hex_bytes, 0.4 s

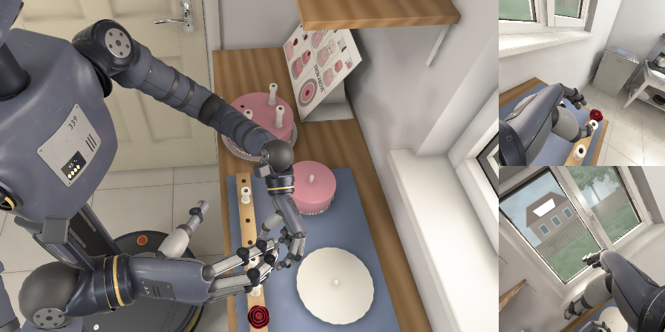R -14 442 211, 63 21 75, 78 -21 -60, 96, tips 15 -12 123, 21 106 124, 4 106 125, -13 107 122, -28 104 102. L 60 778 304, -45 67 -59, -79 0 61, 40, tips 15 -19 124, 24 -74 126, 6 -74 125, -10 -40 66, -22 -39 60. Base. Camera 980, 1 82 57, 100 -2 0

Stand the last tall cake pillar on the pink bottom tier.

8008008008008008000008008008008008008008008008008008008008008008007678118A082B8027D995A800800800800800800800800800800800800800800800800800800
